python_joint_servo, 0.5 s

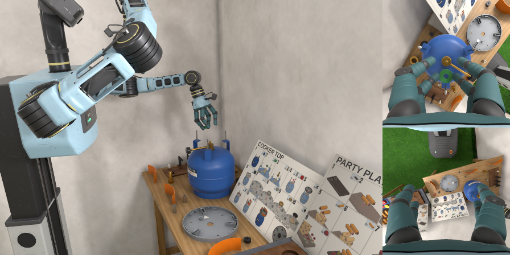R joints 118 2 -63 89 -59 115 -169, 283 47 1338, 0 0 -100, 0 100 0, 112, tips 19 -66 131, 19 66 131, -19 66 131, -19 -66 131. L joints 49 64 -43 88 82 -80 63, 544 365 1023, 25 -24 -94, -69 -73 0, 38, tips 19 27 131, 19 -27 131, -19 -21 132, -19 20 132. Torso joints 786. Base. Camera 370 -1014 1466, 7 95 -31, 99 -9 -5
right.servo_j([2.066, 0.042, -1.098, 1.558, -1.027, 2.011, -2.950])
right.gripper.move(0.112)
right.move_thumb(0.019, -0.066, 0.131)
right.move_index(0.019, 0.066, 0.131)
right.move_middle(-0.019, 0.066, 0.131)
right.move_ring(-0.019, -0.066, 0.131)
left.servo_j([0.853, 1.115, -0.754, 1.541, 1.429, -1.396, 1.092])
left.gripper.move(0.038)
left.move_thumb(0.019, 0.027, 0.131)
left.move_index(0.019, -0.027, 0.131)
left.move_middle(-0.019, -0.021, 0.132)
left.move_ring(-0.019, 0.020, 0.132)
torso.move(0.786)
base.move(0.000, 0.000, 0.000)

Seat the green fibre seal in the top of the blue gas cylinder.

left.servo_j([0.816, 1.077, -0.773, 1.503, 1.405, -1.339, 1.040])
left.move_middle(-0.019, -0.016, 0.132)
left.move_ring(-0.019, 0.015, 0.131)
